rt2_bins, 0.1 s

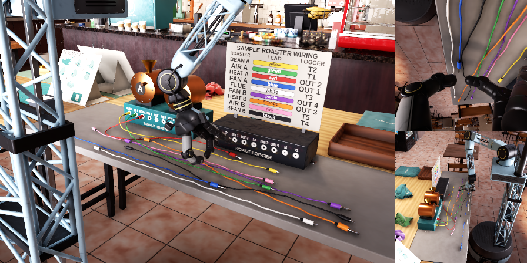R 399 -203 90, 12 -40 -91, 99 10 9, 16, tips 0 -21 158, 30 125 157, 0 19 160, -30 122 159. Base. Camera -430 -819 586, 73 57 -36, 62 -78 3

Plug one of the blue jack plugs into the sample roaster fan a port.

0 128 126 125 128 128 128 227 128 128 128 128 128 128 128 128 128 128 128 128 128 128 128
